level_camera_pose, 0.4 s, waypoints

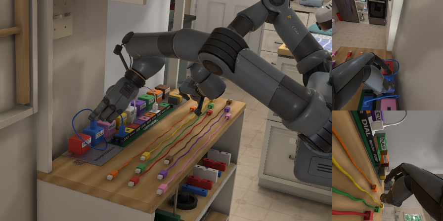R 146 558 1671, 29 64 72, -80 -25 54, 18, tips 17 23 123, 26 70 125, 6 44 75, -13 40 67. L -157 514 1330, -59 76 25, 12 -22 97, 10, tips 17 -28 124, 25 -66 125, 6 -44 75, -13 -41 66. Base. Camera 607, 3 34 94, 100 -8 0
R536639668529564572420475554018t500500500i500500500m500500500r500500500 L461629583441576525512478597010t500500500i500500500m500500500r500500500 B500500500

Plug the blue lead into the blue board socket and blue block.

L461628583440576525515480597008t500497500i500502500
